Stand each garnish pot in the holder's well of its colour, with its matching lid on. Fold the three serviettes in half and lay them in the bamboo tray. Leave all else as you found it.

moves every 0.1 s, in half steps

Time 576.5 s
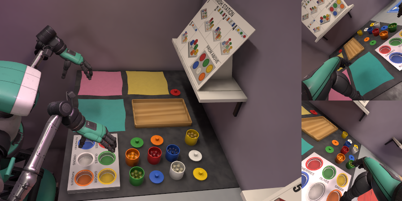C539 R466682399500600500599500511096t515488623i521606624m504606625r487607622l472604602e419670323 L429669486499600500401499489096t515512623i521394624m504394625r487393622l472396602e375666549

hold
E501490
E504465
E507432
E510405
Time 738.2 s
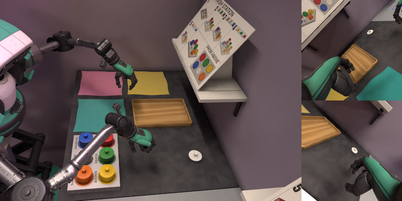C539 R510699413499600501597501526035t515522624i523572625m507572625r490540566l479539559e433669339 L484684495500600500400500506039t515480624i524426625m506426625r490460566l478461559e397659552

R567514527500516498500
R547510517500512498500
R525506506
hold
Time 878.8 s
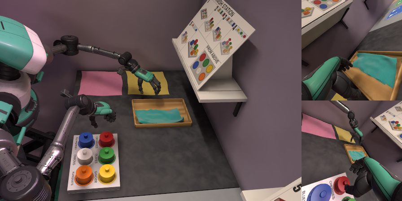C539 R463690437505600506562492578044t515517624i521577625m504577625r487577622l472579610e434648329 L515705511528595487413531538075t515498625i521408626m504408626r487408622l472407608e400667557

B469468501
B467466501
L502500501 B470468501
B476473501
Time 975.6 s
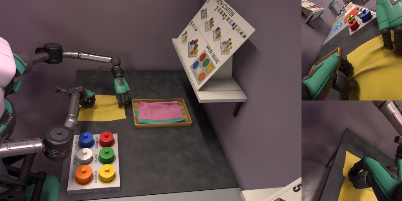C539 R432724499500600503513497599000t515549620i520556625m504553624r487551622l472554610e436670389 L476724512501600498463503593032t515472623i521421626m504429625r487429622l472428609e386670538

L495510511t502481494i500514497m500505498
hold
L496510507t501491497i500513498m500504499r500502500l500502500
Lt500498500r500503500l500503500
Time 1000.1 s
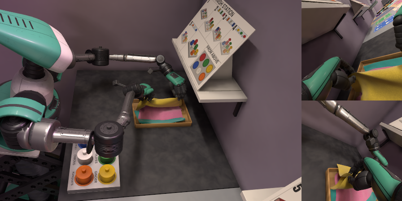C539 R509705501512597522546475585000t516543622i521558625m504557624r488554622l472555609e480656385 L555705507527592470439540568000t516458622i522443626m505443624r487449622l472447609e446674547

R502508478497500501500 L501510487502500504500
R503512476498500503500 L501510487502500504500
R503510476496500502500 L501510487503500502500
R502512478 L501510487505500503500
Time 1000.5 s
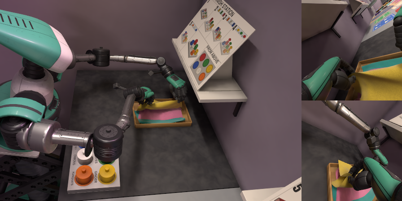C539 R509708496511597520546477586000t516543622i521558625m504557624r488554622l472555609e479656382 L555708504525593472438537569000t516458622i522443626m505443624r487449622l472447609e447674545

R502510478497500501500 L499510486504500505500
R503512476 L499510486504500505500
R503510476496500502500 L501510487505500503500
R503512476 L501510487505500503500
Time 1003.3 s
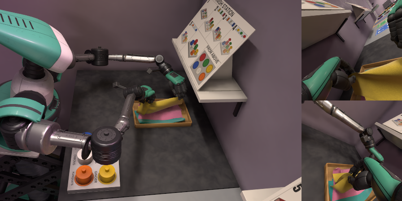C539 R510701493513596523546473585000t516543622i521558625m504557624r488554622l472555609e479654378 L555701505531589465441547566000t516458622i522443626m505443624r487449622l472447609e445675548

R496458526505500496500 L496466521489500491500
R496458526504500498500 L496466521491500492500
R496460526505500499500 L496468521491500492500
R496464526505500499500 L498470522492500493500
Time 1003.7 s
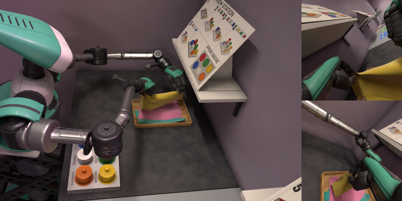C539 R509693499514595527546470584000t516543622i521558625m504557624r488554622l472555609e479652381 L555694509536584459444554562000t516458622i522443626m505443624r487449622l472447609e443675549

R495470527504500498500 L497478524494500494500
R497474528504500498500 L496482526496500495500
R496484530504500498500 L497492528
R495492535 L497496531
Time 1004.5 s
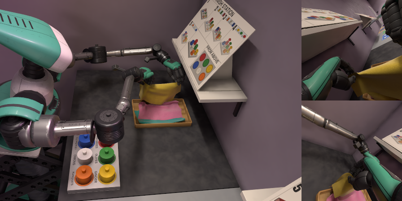C539 R508688515516594529545467583000t516543622i521558625m504557624r488554622l472555609e479650395 L554692524539582457446557561000t516458622i522443626m505443624r487449622l472447609e442674551

R496502553503500499500 L496502542501500503500
R496502549 L498502538
R497502543 L497502531
R498502534 L498502522502500501500
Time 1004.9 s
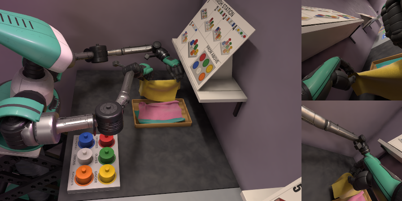C539 R507689525516594530545466583000t516543622i521558625m504557624r488554622l472555609e478651405 L553692531538582458445557561000t516458622i522443626m505443624r487449622l472447609e443672550

R498504522 L501502514503500502500
R500506512 L502506508503500502500
R502512504 L502514504505500503500
R502520504498500499500 L503520502506500506500
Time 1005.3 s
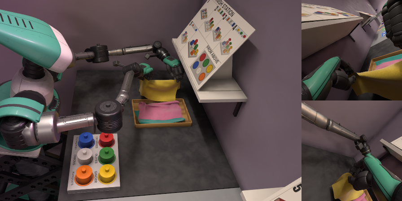C539 R508691528516594530545466583000t516543622i521558625m504557624r488554622l472555609e477652409 L554695533536584460444554563000t516458622i522443626m505443624r487449622l472447609e445671549

R502528504497500501500 L503524499508500507500
R502532501496500502500 L502526501508500507500
R502532501496500502500 L502526501508500507500
R502530501496500502500 L503524499508500507500
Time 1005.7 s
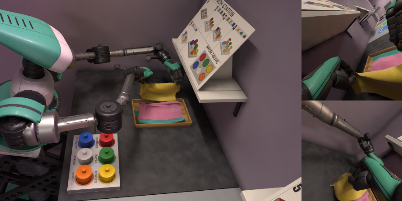C539 R508698528515595527545469584000t516543622i521558625m504557624r488554622l472555609e476655411 L554700533531588465441547566000t516458622i522443626m505443624r487449622l472447609e447671547

R503528499496500502500e499524506 L502520497508500507500
R501524498e499528502 L502518497507500504500
R501520494497500501500e499520497 L502516492505500503500
R501516487497500501500 L502514485505500503500
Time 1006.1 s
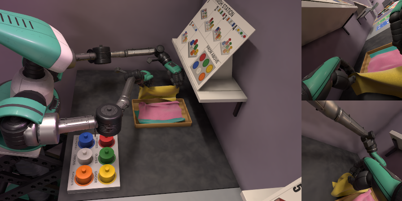C539 R509703527514596525545472585000t516543622i521558625m504557624r488554622l472555609e476659411 L555704532529590468440543568000t516458622i522443626m505443624r487449622l472447609e448671545

R503516480497500501500 L504514479504500505500
R504518474496500502500 L503514476504500505500
R504516470 L504512474
R505514465497500501500e509494470 L503512472503500502500
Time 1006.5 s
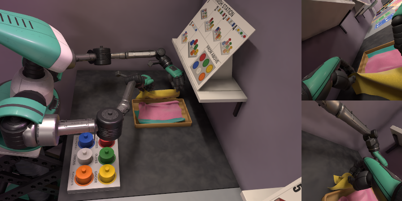C539 R509707522513596523546474585000t516543622i521558625m504557624r488554622l472555609e477660407 L555707527526592471439539569000t516458622i522443626m505443624r487449622l472447609e449672544

R504512463497500501500e509490466 L505510468505500503500
R505510461 L505508465e503498499
R505508465498500503500 L504504470502500501500
R503504476 L503502480502500501500
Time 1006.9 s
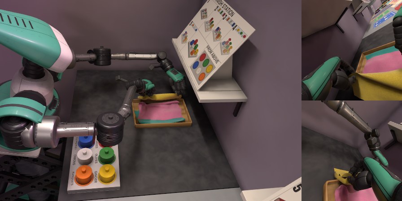C539 R510709514511597522546475585000t516543622i521558625m504557624r488554622l472555609e479659400 L556709521525593473438536570000t516458622i522443626m505443624r487449622l472447609e449672544

R498502487 L500502488
R500500496498500499500 L500500496
hold
hold
hold
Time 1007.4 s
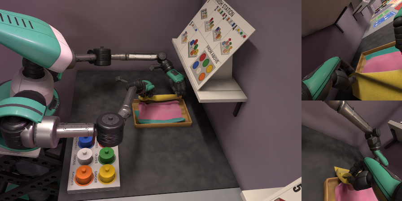C539 R510709513512597521546476586000t516543622i521558625m504557624r488554622l472555609e479659399 L556709520524593473438536570000t516458622i522443626m505443624r487449622l472447609e449672544

R499500495 L500500496
R501502487 L500502488502500501500
R504506479499500502500 L501504482502500504500
R504506474 L502506478502500504500
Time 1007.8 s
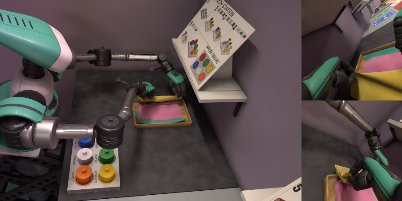C539 R511710510511597521546477586000t516543622i521558625m504557624r488554622l472555609e479659397 L556710518523594474438534570000t516458622i522443626m505443624r487449622l472447609e449672543

R502506473497500501500 L504506474503500502500
R502508473 L502506473503500502500
R502508473497500501500 L503504476503500502500
R503506472 L503504476503500502500
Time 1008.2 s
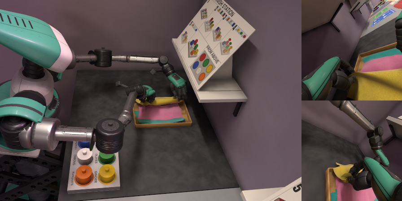C539 R511711504511598519546478586000t516543622i521558625m504557624r488554622l472555609e479659392 L557711513521595477437531571000t516458622i522443626m505443624r487449622l472447609e450673542

R503506472499500502500 L503504476503500502500
R503506472499500502500 L502504473502500504500
R503506472497500501500 L504504474
R502506473497500501500 L503504476502500501500
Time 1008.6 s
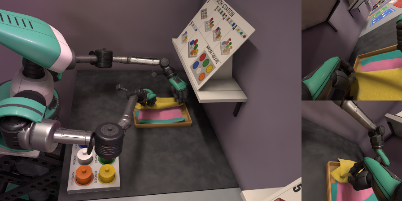C539 R512713498510598518546479586000t516543622i521558625m504557624r488554622l472555609e479659387 L558713507519596478437529572000t516458622i522443626m505443624r487449622l472447609e452673540

R503506472 L502506478503500502500
R503504472499500502500 L501506475
R503504472 L504504474503500502500
R502504473497500501500 L504504474
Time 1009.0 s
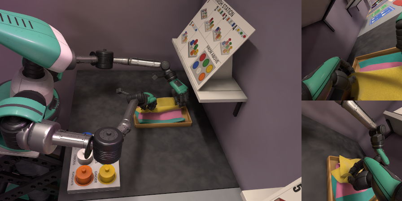C539 R513714493509598518547480586000t516543622i521558625m504557624r488554622l472555609e479659382 L558714502518596480436526572000t516458622i522443626m505443624r487449622l472447609e453673538

R503506472 L503502476502498501500
R503504472 L501504475502498501500
R503504472499500502500 L501504475502500504500
R502504473 L504504474e511492490
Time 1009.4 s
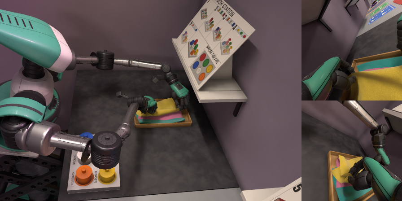C539 R513715487509598516547481586000t516543622i521558625m504557624r488554622l472555609e478659377 L558715497516597482435524572000t516458622i522443626m505443624r487449622l472447609e454673537

R505504473 L504502474502500501500e508492491
R503504472497500501500 L503504476502500501500e505496491
R502500478 L503500480
R500502484 L500502488502500501500
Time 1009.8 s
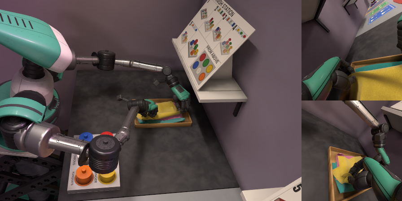C539 R514716481509598515547483587000t516543622i521558625m504557624r488554622l472555609e478659372 L559716493515597483435523573000t516458622i522443626m505443624r487449622l472447609e455672535

L501500494
R499500497 L499500497
hold
R500500500
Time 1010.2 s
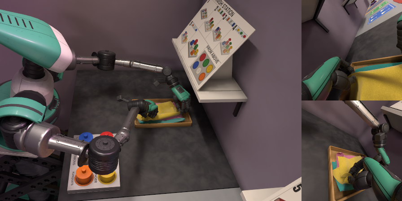C539 R514716481508598515547483587000t516543622i521558625m504557624r488554622l472555609e477659372 L559716492515597483435523573000t516458622i522443626m505443624r487449622l472447609e456672534

hold
L499498502
R497494505 L499494506497500498500
R497488510503500499500 L497488512494500494500
R494480517504500498500 L496482519491500492500
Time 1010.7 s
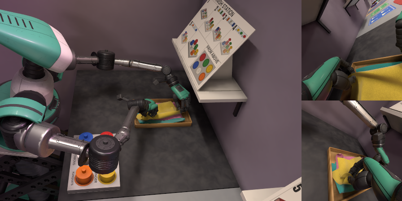C539 R514715482509598516547482586000t516543622i521558625m504557624r488554622l472555609e478659372 L559714494518597481436526572000t516458622i522443626m505443624r487449622l472447609e455672536

R494476522505500496500 L493476524489500491500
R493472524507500497500 L490476524489500491500
R491472523505500499500 L490474524489500491500
R490472524504500498500 L490474524491500492500
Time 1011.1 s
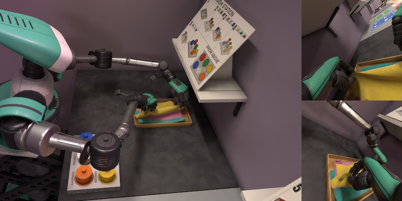C539 R512709487510597520546478586000t516543622i521558625m504557624r488554622l472555609e478658374 L557709499524593473438536570000t516458622i522443626m505443624r487449622l472447609e451674541

R490472524504500498500 L489472526492500493500
R491470527 L489470526492500493500
R489468526503500499500 L489470526494500494500
R488466528 L487468525496502495500
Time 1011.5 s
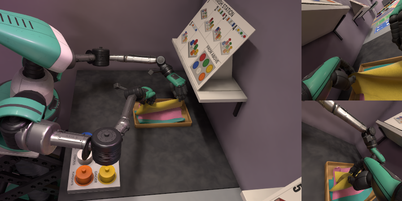C539 R510703493512597522546476585000t516543622i521558625m504557624r488554622l472555609e479656378 L555703504528591469439542568000t516458622i522443626m505443624r487449622l472447609e447674546

R488466528501500498500 L486462527496502495500
R487462529 L483460527495502497500
R487460529501500498500 L482460529495500497500
R484460530 L482462526
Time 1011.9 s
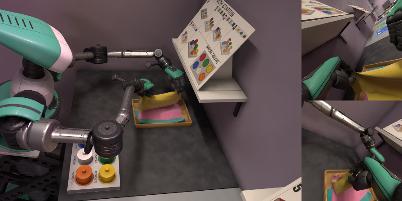C539 R508695499512597522546475585000t516543622i521558625m504557624r488554622l472555609e479652383 L552695510530589466441545567000t516458622i522443626m505443624r487449622l472447609e443673550

R482462529 L481464524497502498500
R480464530 L480466521
R481470528 L479472520e484486518
R479478527 L478478517502502501500e484484518
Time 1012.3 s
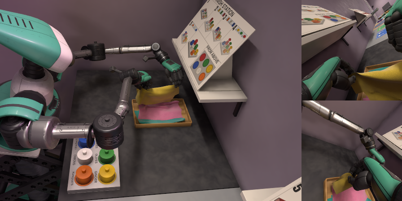C539 R504689505512597522546475585000t516543622i521558625m504557624r488554622l472555609e479649388 L548689514531588465442547567000t516458622i522443626m505443624r487449622l472447609e440671554

R477482526 L476482513504502505500
R471486525496500502500 L473484509511502509500
R466488526490500505500 L471482506515502514500
R462490524483500508500 L467486504517504518500
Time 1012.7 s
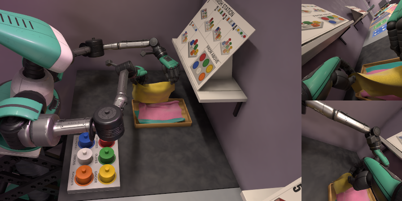C539 R498686511510598517547480586000t516543622i521558625m504557624r488554622l472555609e479646395 L542686516523593472440537571000t516458622i522443626m505443624r487449622l472447609e437667557

R459492522480500509500 L468488502521504520500
R464494518483500508500 L474492501518504516500
R474496512489500507500 L482494499514502511500t501486494
R487498506492500505500 L491498499
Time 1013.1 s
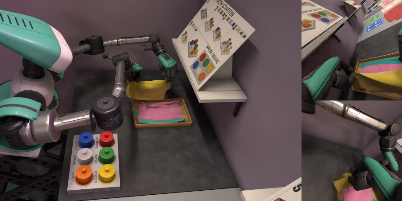C539 R491685514504600507547492588000t516543622i521558625m504557624r488553622l472555609e477643403 L537685517514598483439522576000t516458622i522443626m505443624r487449622l472447609e437663557

Rl500499500 L497498498503500502500
hold
hold
L500498500
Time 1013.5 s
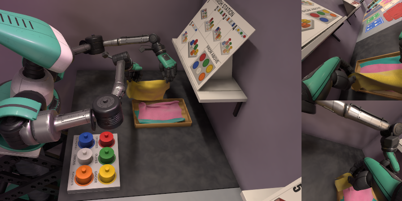C539 R491685514503600506547493588000t516543622i521558625m504557624r488554622l472554609e477643404 L537685517513598484439521576000t516458622i522443626m505443624r487449622l472447609e438662557

R498500499
hold
hold
hold
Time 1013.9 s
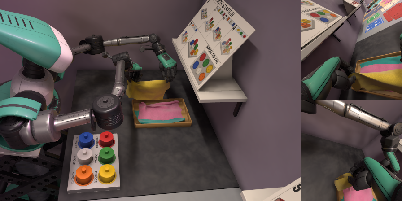C539 R491685514503600506547493588000t516543622i521558625m504557624r488553622l472554609e477643404 L537685517513598484439521576000t516458622i522443626m505443624r487449622l472447609e438662557

hold
hold
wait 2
B498500500
B488500500
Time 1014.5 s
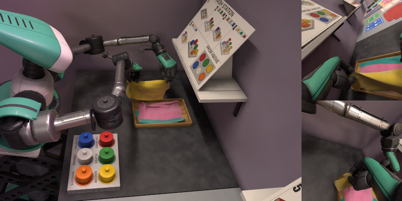C539 R490686514503600506547493588000t516543622i521558625m504557624r488553622l472554609e476643404 L537685517513598484439521576000t516458622i522443626m505443624r487449622l472447609e437662557

B472499500
B459499500
B456499501
B463499501
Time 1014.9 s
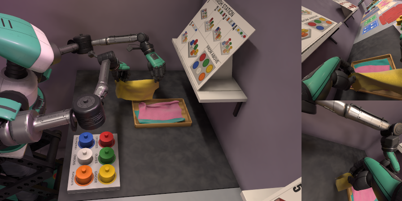C539 R473684511504600506547493588000t516543622i521558625m504557624r488553622l472554609e462643402 L519683515514598484439521576000t516458622i522443626m505443624r487449622l472447609e423662555

B478499500
B489496500
B489488500
B479478500
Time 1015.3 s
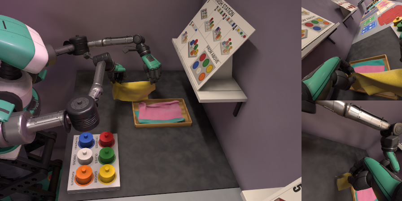C539 R470687508503600505547494588000t516543622i521558625m504557624r488554622l472554609e455643399 L516687512512598483439521576000t516458622i522443626m505443624r487449622l472447609e416662552

B470469499
B466465499
B467466500
B473471500
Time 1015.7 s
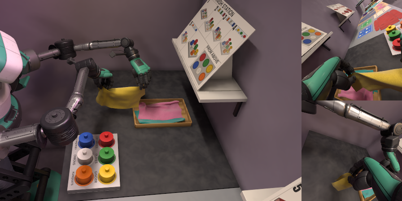C539 R456685491504600506547493588000t516543622i521558625m504557624r488553622l472554609e444642384 L502684495514598484439521577000t516458622i522443626m505443624r487449622l472447609e405662537

B482480500
hold
hold
hold
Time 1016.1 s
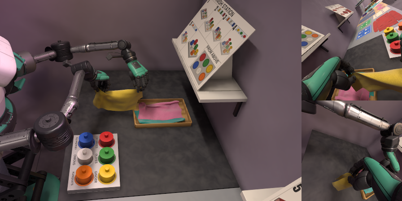C539 R454685488504600506547493588000t516543622i521558625m504557624r488553622l472554609e440643379 L500685492513598484439521576000t516458622i522443626m505443624r487449622l472447609e401662532

hold
hold
R498496496
hold
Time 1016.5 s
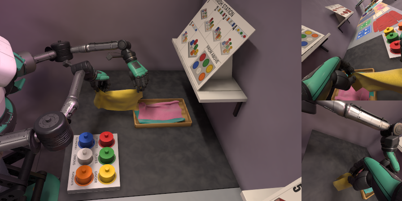C539 R454685488504600506547493588000t516543622i521558625m504557624r488553622l472554609e440643379 L500684491513598484439521576000t516458622i522443626m505443624r487449622l472447609e401662531

hold
hold
hold
hold
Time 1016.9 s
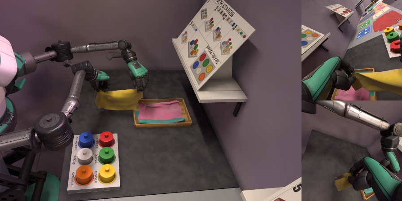C539 R454685488503600506547493588000t516543622i521558625m504557624r488553622l472554609e440643379 L500685492513598484439521576000t516458622i522443626m505443624r487449622l472447609e401662532

hold
hold
hold
hold
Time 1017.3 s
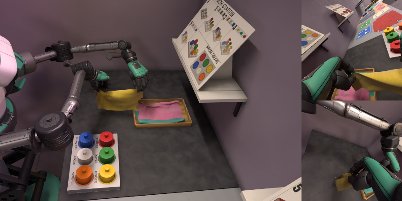C539 R454685488503600506547493588000t516543622i521558625m504557624r488553622l472554609e440643379 L500685492513598484439521576000t516458622i522443626m505443624r487449622l472447609e401662532

hold
hold
hold
hold
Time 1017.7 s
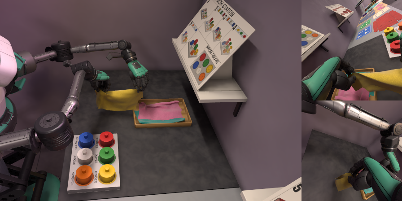C539 R454685488503600506547493588000t516543622i521558625m504557624r488553622l472554609e440643379 L500685492513598484439521576000t516458622i522443626m505443624r487449622l472447609e401662532

hold
hold
hold
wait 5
R488498509500496500500 L488498500502504501500
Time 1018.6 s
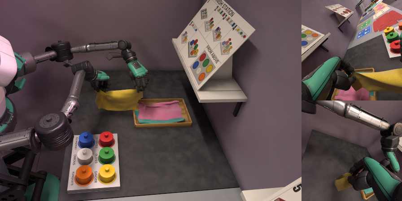C539 R454685488503600506547493588000t516543622i521558625m504557624r488553622l472554609e440643379 L500685492513598484439521577000t516458622i522443626m505443624r487449622l472447609e401662532

R476500520500492500500 L475498499505508503500
R463502534497486501500 L463500499508514507500
R459504541497484501500 L458502500508516507500
R458508542497482501500 L457502502508516507500
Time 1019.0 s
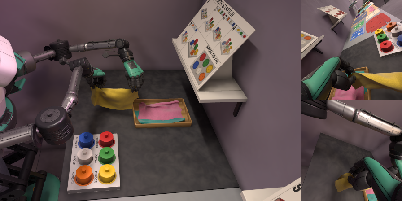C539 R446686495503600505538495592000t516543622i521558625m504557624r488553622l472554609e438643385 L492685492508599488446515583000t516458622i522443626m505443624r487449622l472447609e399662533

R461510542499484502500 L458504503509516508500
R463514541499484502500 L463506503509514508500
R469518540497484501500 L466512505510514506500
R472528539496484502500 L469522509509512505500
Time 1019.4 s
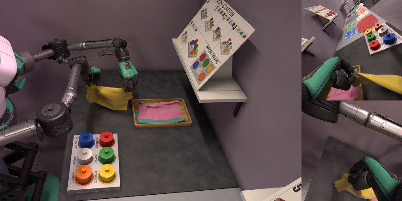C539 R439690504501600502527497596000t516543622i521558625m504557624r488553622l472554609e435646393 L485687493503600494455506589000t516458622i522443626m505443624r487449622l472447609e396662535

R474536536496486502500m500495499 L470528510509512505500
R481534528497490501500 L478528510507510504500
R489524519498492499500m500495498r500499500 L487520506
R495514509t501514495i500488496 L493510503502502501500
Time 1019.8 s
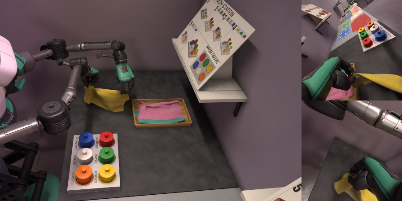C539 R436696509500600500520500598000t516543622i521558625m504556625r488553622l472554609e432650400 L480692495501600498460502591000t516458622i522443626m505443624r487449622l472447609e394663536

Rt501514494
Rr500499500
Rt501515494i499487495m500495498r500498500l500499500
hold
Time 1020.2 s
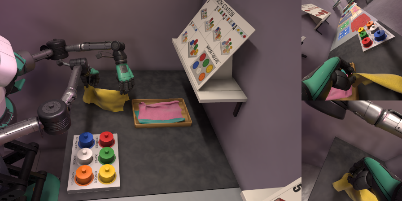C539 R436696509500600500520500598000t517543622i522558626m504557625r487552622l472554609e432650401 L480692496501600498460502592000t516458622i522443626m505443624r487449622l472447609e393663536

hold
Rm501494498
hold
L499500497
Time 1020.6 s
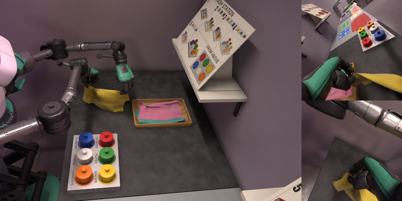C539 R436696509500600500520500598000t517543623i522558626m504557626r487552622l472553609e432650401 L480692496501600498460502591000t516458622i522443626m505443624r487449622l472447609e393663536

Rm500494497
hold
L500498500
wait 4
R500492500 L500494500500504500500
